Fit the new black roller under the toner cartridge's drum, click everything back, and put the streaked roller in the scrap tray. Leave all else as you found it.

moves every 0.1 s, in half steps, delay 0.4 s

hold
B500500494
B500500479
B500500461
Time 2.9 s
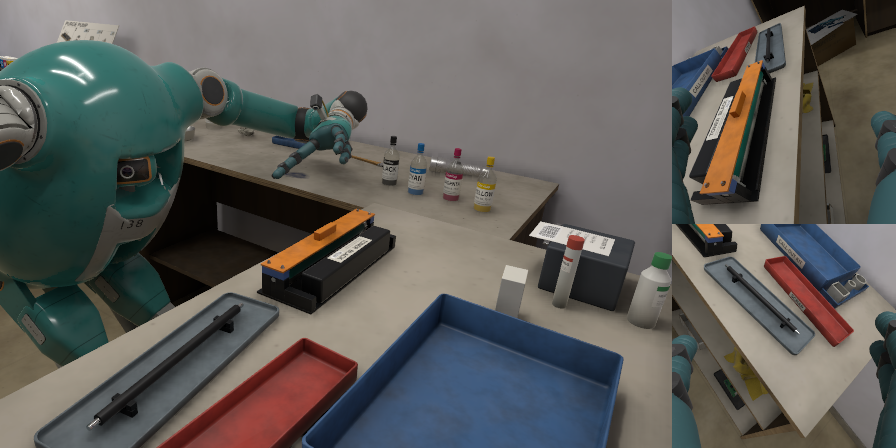C523 R406545353588547505526461412126t500425646i512574647m488574647e321579377 L491564473466529411421543544126t500575645i512426647m488426647e482572590

B500500452
B500500454
B500500467
hold
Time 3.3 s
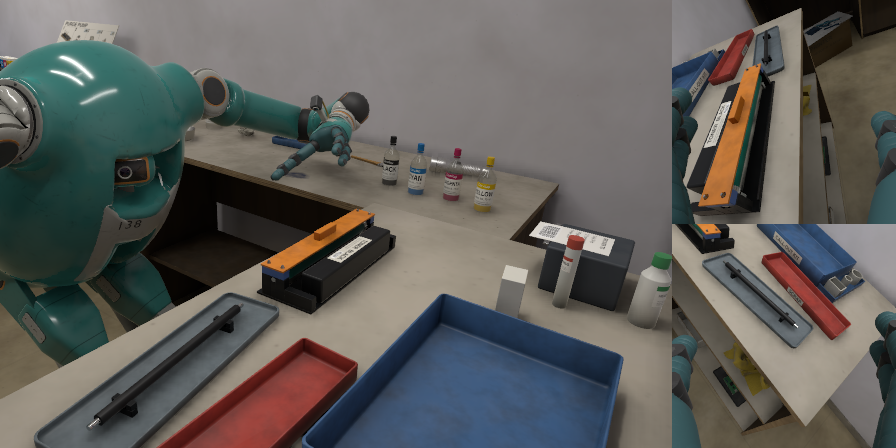C523 R400545352588547502522461411126t500425646i512574647m488574647e318579378 L490564468462529412423543547126t500575645i512426647m488426647e485572587

hold
R502500500502500500500t500501500i500499500m500499500 Lt500499500i500501500m500501500 B500500500
R512500503510500499500t500509500i500491500m500491500 Lt500491500i500509500m500509500
R527502507522500498500t500512500i500488500m500488500 L500498498500502498500t500488500i500512500m500512500
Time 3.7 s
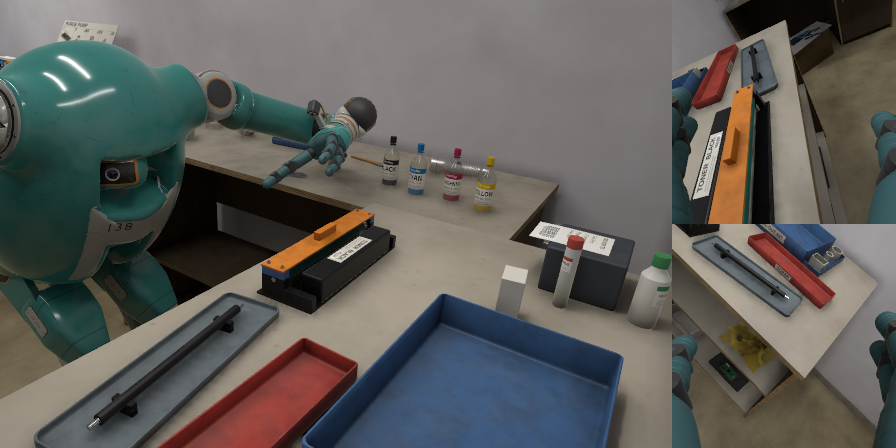C523 R383545351588547491511461409126t500425646i512574647m488574647e304579388 L487564456452529417429543556126t500575645i512426647m488426647e496572573

R548504515542502496500t500511499i500489499m500489499 L502490496499508494500t500489500i500511500m500511500
R569506523558502496500t500508499i500490499m500490499 L505482491497516488500t500492500i500511500m500511500
R590508533572502499500t500506500i500489500m500489500 L511472485494532479500t500494500i500511500m500511500
R601508540579500504500t500506500i500488500m500488500 L514464478491546467500t500494500i500511500m500511500
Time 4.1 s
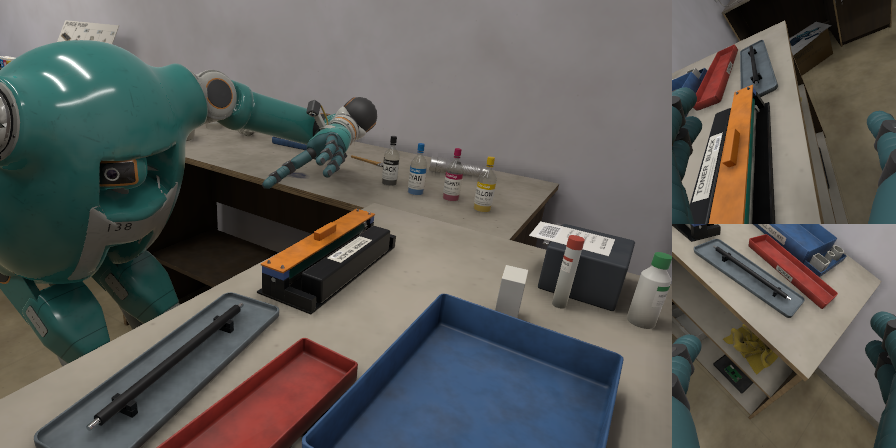C523 R385545352588547494511466407120t500431646i512568647m488568647e304579388 L487564456452529417430543556120t500569646i512432647m488432647e497572572

R605508548577500510500t500506500i500488500m500488500 L515460474488556457500t500494500i500511500m500511500
R604508554574498515500t500507500i500488500m500488500e529438447 L515462472487564453500t500493500i500511500m500511500
R601508560568498521500t500508500i500488500m500488500e537426444 L513470473487568449500t500492500i500511500m500511500
R599508564563500528500t500509500i500490500m500490500e548420441 L513480471485570449500t500492500i500511500m500511500
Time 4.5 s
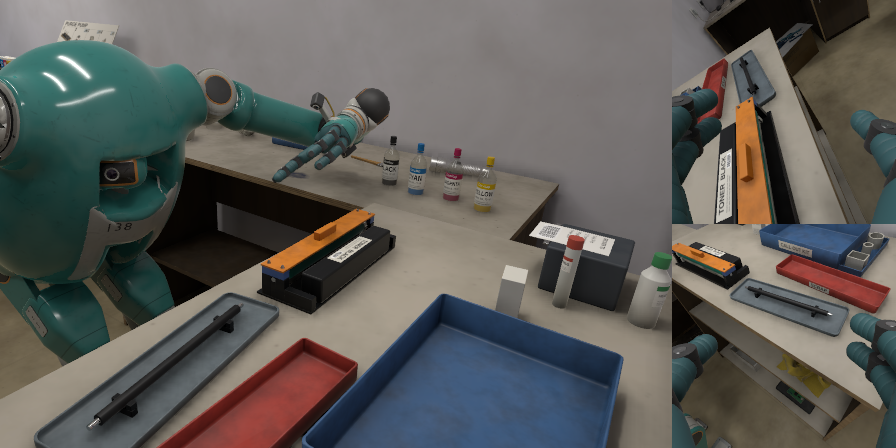C523 R401547358589544514510511401095t500442646i512554647m488554647e306574382 L488559453442533426447553566095t500559646i512446647m488446647e501572565

R596506571556500535500t500509500i500495500m500495500e558408442 L513488471485570449500t500491500i500512500m500512500e517436386
R592508575550502539500t500509500i500496500m500496500e571398445 L511492473487568447500t500491500i500512500m500512500e511412408
R588508580543506544500t500509500i500498500m500498500e584388453 L511494473485568447500t500491500i500512500m500512500e505392429
R587508584537510549500t500504500i500495500m500495500 L511500473485568447500t500489500i500513500m500513500e496396444
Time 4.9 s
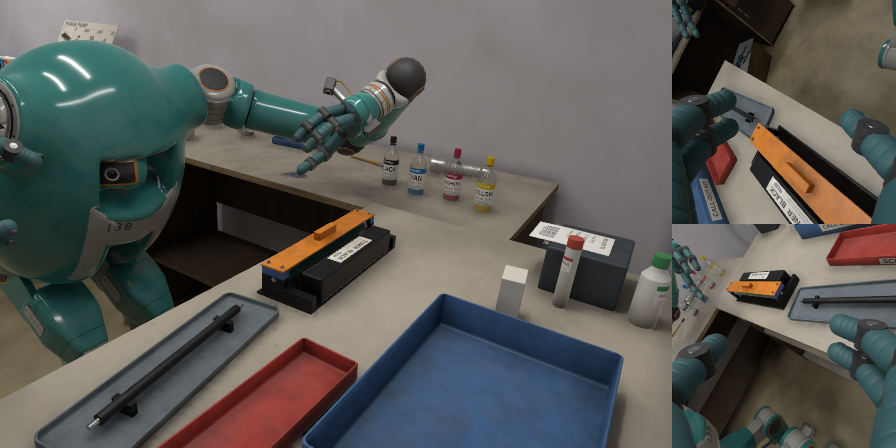C523 R426549373581543540503566425069t500452646i512538647m488538647e315556367 L491552447427553458512571570071t500549646i512461647m488461647e512562531

R585508586531518553500t500517497i500485497m500485497 L510506475485568447500t500488500i500512500m500512500e489404455
R583510588526526556500t500505500i500497500m500497500 L510510475485568447500t500487499i500506499m500506499e486408461
R577510587520536554500t500500501i500504500m500504500 L510514477485566451500t500487499i500504499m500504499
R573510583513546553500t500495501i500508501m500508501 L508518477485564453500t500494499i500505499m500505499
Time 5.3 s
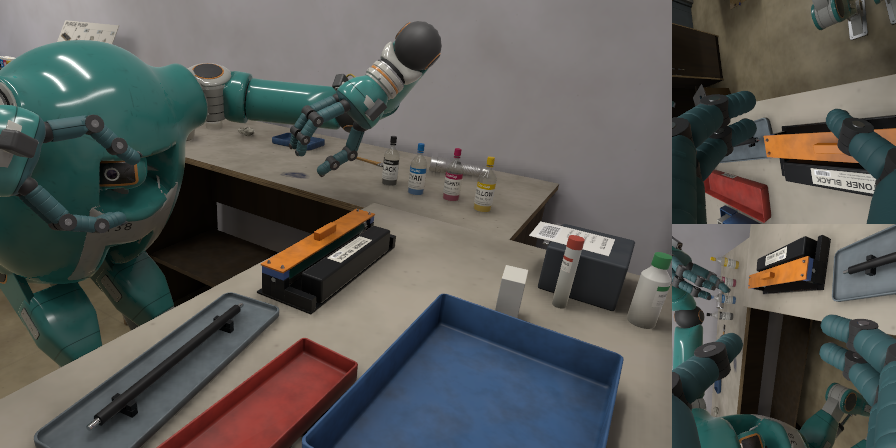C523 R443550387569550552480583448056t500461646i512535647m488535647e327539359 L494552443435574483562564546049t500539646i512473647m488473647e514547517

R572512575507556550500t500497500e618382552 L508522477487560455500t500498500i500501500m500501500e483434492
R567516564502562544500e608380578 L508524479488554459500t500495500e486436501
R549514545501556530500 L507518487489542469500t500496500
R535514525500544518500 L503516490494528481500t500497499i500502500m500502500
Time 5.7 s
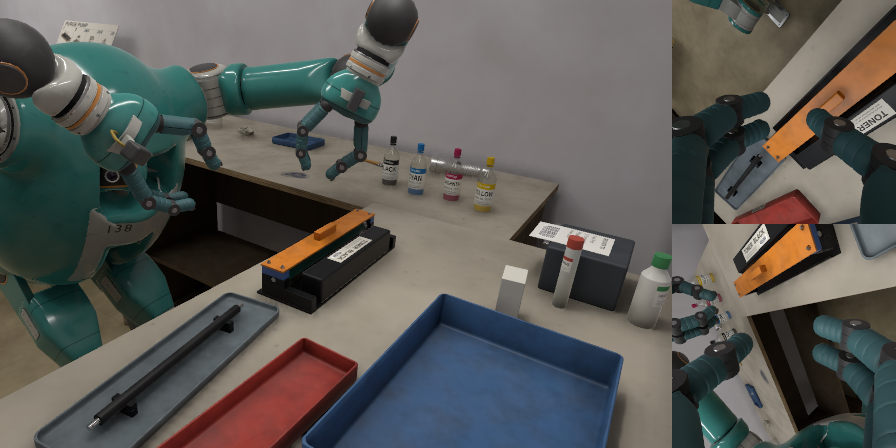C523 R460553406556567549438573471046t500467646i512531646m488531646e352516357 L496555438463593500593537500025t500524645i512482646m488482646e511530507

R523512514499536510500e539476530 L503508492497518486500t500485494i500512496m500512496
R520514514499532508500e544514496 L501508492497516488500t500499500i500501500m500501500
R522514514499530508500e554546472 L501510494497516488500t500502502i500496501m500496501
R521512512499528508500e560572462 L503508494497514490500
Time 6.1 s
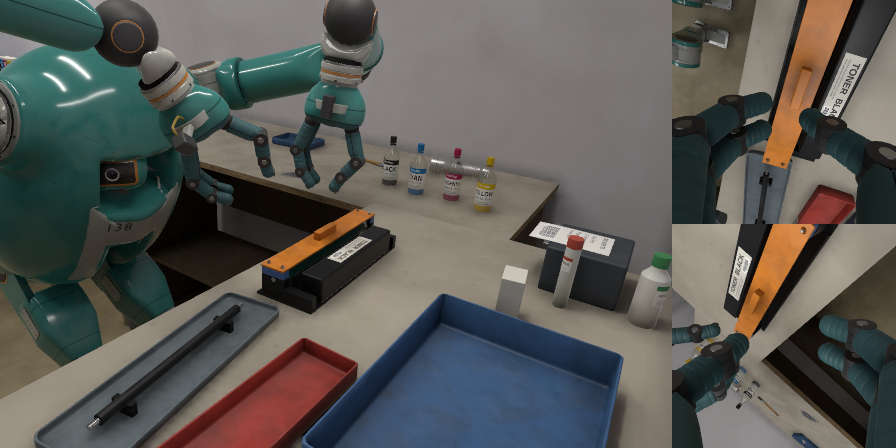C523 R473557418551582527414551506051t500465645i512534646m488534646e377490374 L499560434491600501592508462019t500519645i512484646m488484646e508521505

R517508506498524504500e554586458 L502506496497510492500
R510504499500518500500e538586460 L502502496497506494500
R506498495e520554476 L500502498497506494500
Re505520491 L500502498498506496500
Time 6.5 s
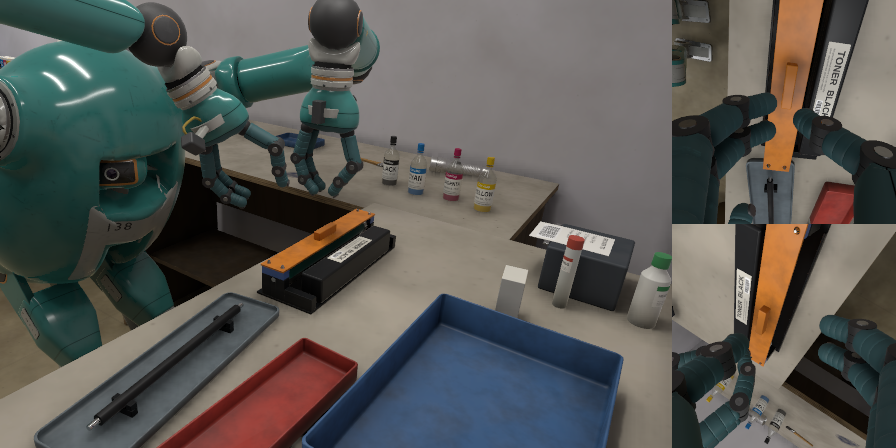C523 R477560420550585515414546522051t500465645i512534646m488534646e385493372 L499562432499600500588501453014t500517645i512485646m488485646e508521505

R500498502500500498500 L500504500500504496500
L502502500500502498500
hold
hold
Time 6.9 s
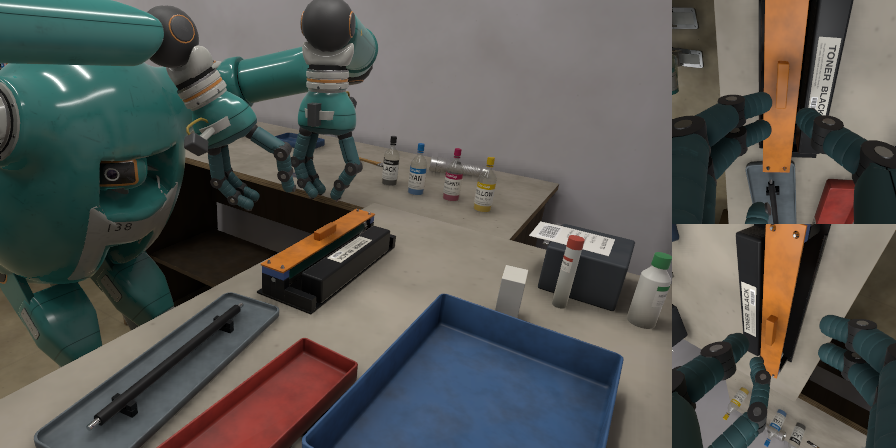C523 R479560420550586510417545531051t500465645i512534646m488534646e394509365 L500562432504600498585496448018t500518646i512483646m488483646e508521505

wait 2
R498500498
R495498494498498500500e492492501
R493498491e486486501
R491496487496500498500e482482502
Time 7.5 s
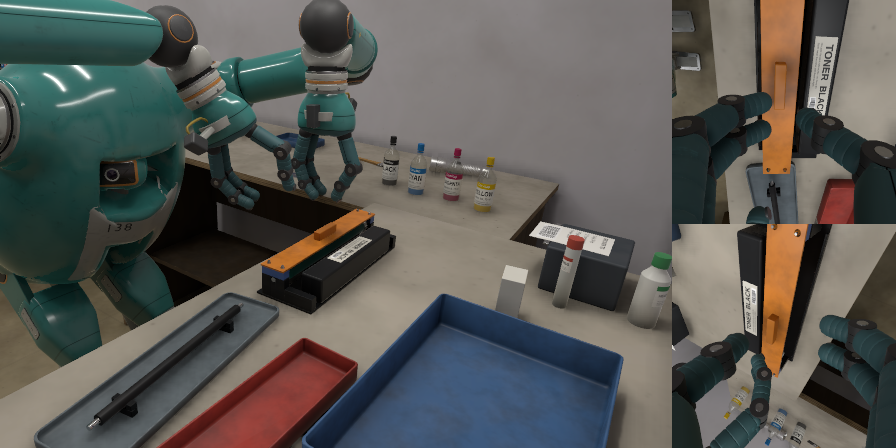C523 R479560420551585510417546531051t500465645i512534646m488534646e394510365 L500563431505600497584495447018t500518646i512483646m488483646e508521505

R488494483496500498500e478480502
R486492479496500498500e470476501
R483492476496500498500e464474502
R481490472498500496500e458476502
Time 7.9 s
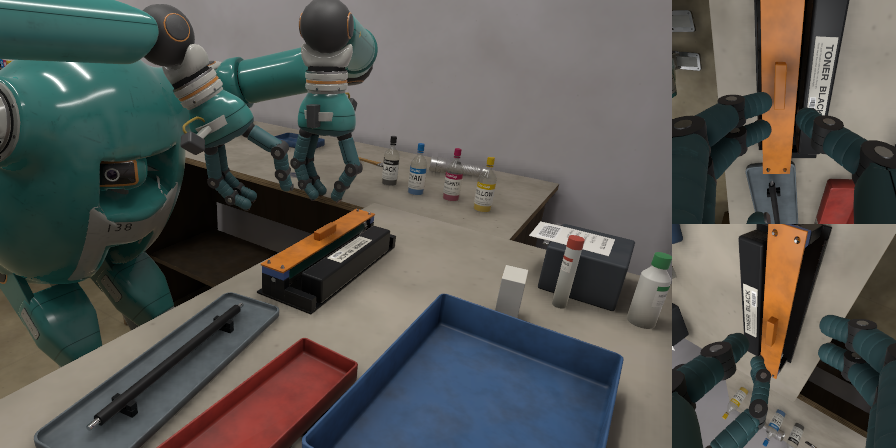C523 R478560418551586509417546530051t500465645i512534646m488534646e392508365 L500563432505600497584495447018t500518646i512483646m488483646e509521505

R479490470e452476503
R477488468500502496500e448476503
R475486468501502494500e446482501
R475486468503502494500e442486500
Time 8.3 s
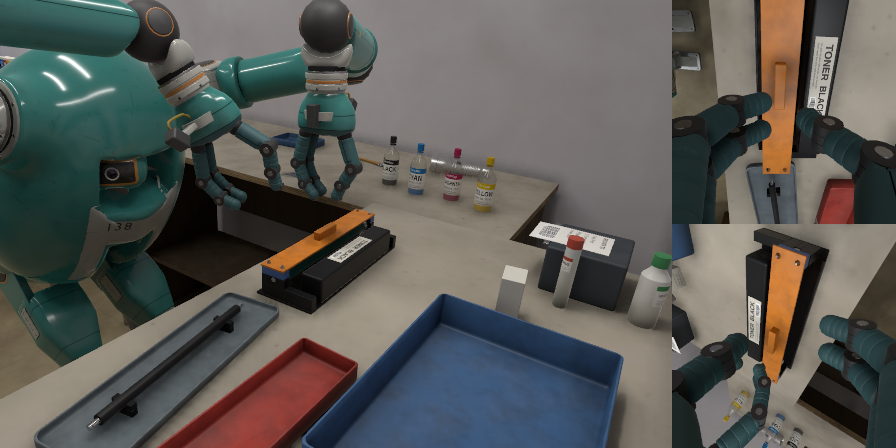C523 R474558413553585506418549529051t500465645i512534646m488534646e383502365 L500563432505600497584495447018t500518646i512483646m488483646e509521505

R473486471507502493500e442492500
R475486474509502493500e441498498
R476486478511502491500e443504498
R478486482513502489500e445510495
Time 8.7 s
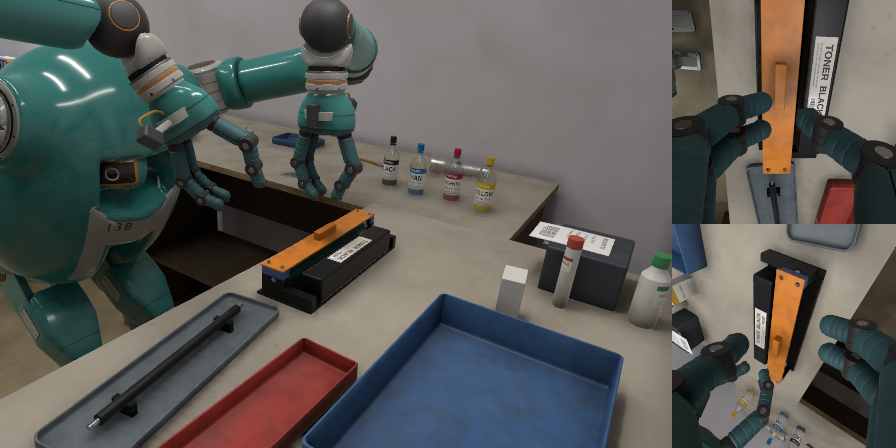C523 R470555407556583507420552530051t500465645i512534646m488534646e375499365 L500563432505600497584495447018t500518646i512483646m488483646e508521505

R479486488515502488500e449514495
R481488494517500488500e455516494
R486490499517498488500e461520492
R488490503517498490500e467522491
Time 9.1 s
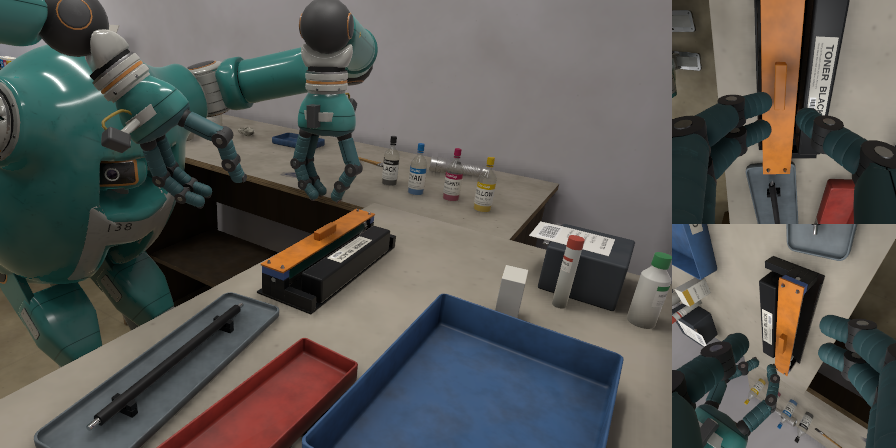C523 R464552402562578512424555535051t500465645i512534646m488534646e362498365 L500563432505600497584495447018t500518646i512483646m488483646e509521505

R490490505517498490500e473524491
R493490509515496488500e477524490
R493492511513496491500e481522492
R495494511513498493500e485520491
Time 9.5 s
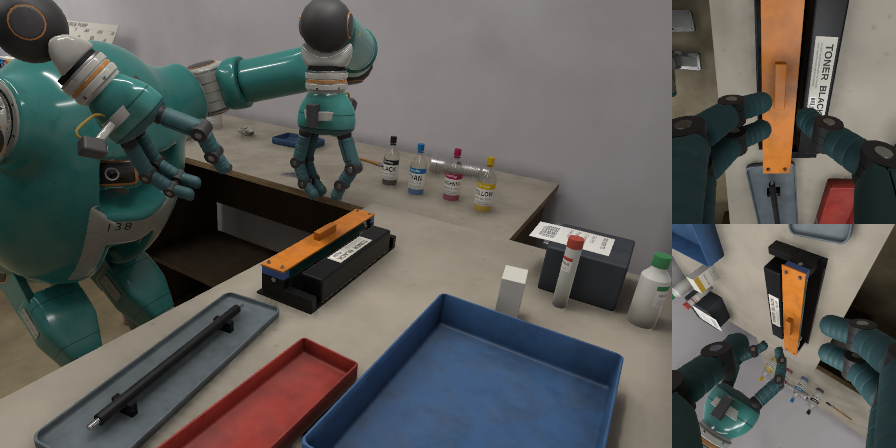C523 R461550401568570522429556542051t500465645i512534646m488534646e352502364 L500563431505600497584495447018t500518646i512483646m488483646e508521505

R497494510511498493500e489518493
R497496508509496493500e493514495
R499496506506498495500e495512494
R500498504504498498500
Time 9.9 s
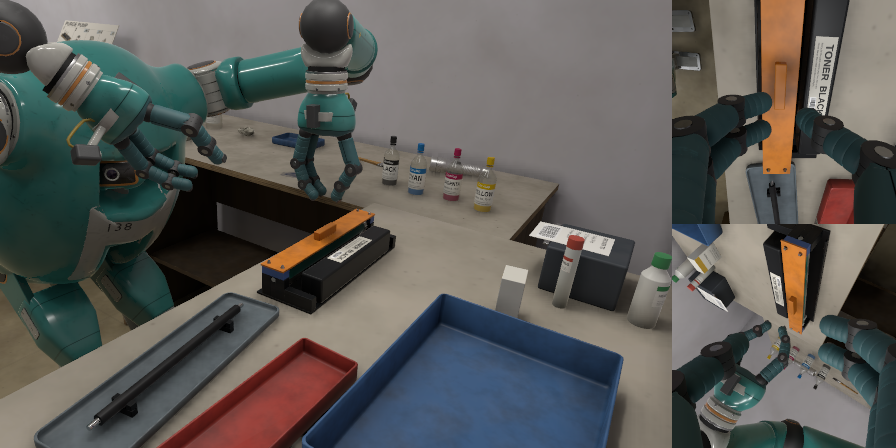C523 R459547403572562531432557547051t500465645i512534646m488534646e347507362 L500563431505600497584495447018t500518646i512483646m488483646e509521505

R500500502
hold
hold
hold
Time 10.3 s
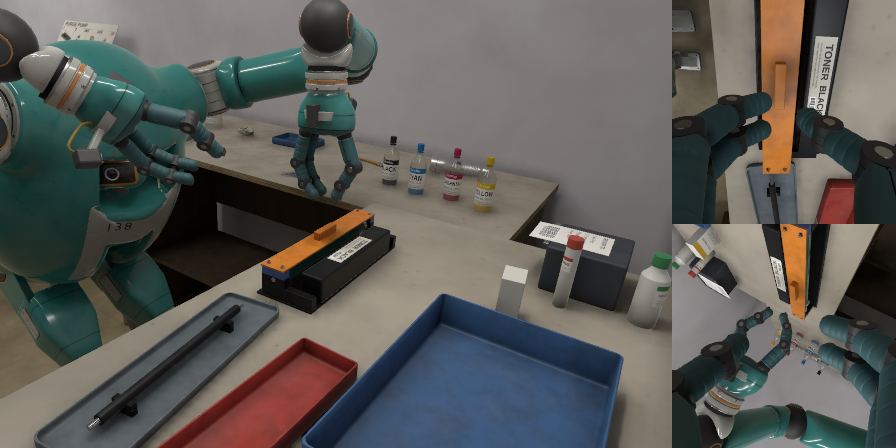C523 R459546405574556536434556549051t500465645i512534646m488534646e345511360 L500563432505600497584495447018t500518646i512483646m488483646e509521505

hold
R500500498500502500500
R499500494502502502500
R499502490504504502500
R500504484504504502500e497522490
R500504482506506503500e501524490
